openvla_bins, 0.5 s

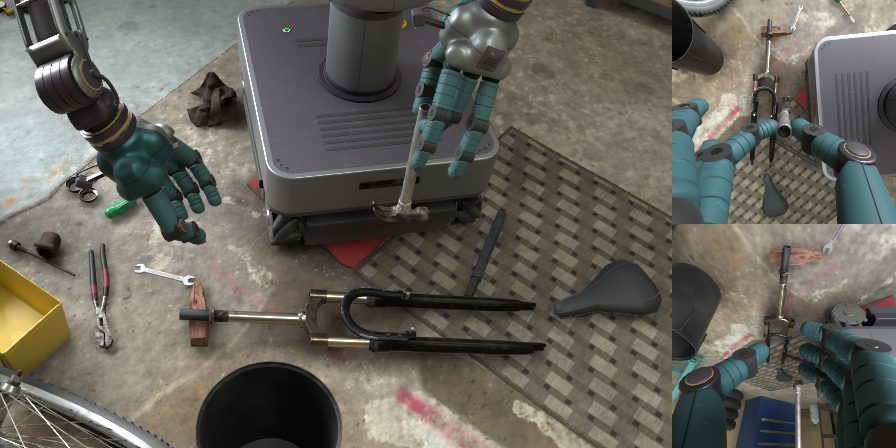R -262 -13 1353, 41 57 71, -14 -73 67, 47, tips 0 -39 232, 37 37 235, 0 37 235, -37 37 234. L 161 -197 1308, -39 62 68, -11 -76 64, 16, tips 0 24 231, 37 -125 231, 0 -20 234, -37 -124 232. Camera 1402, 7 -64 -76

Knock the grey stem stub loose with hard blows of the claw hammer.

170 99 103 143 181 91 60 128 128 128 128 128 128 128 128 128 128 128 128 100 115 83 128 128 128 1 128 128 128 128 128 128 128 128 128 128 128 128
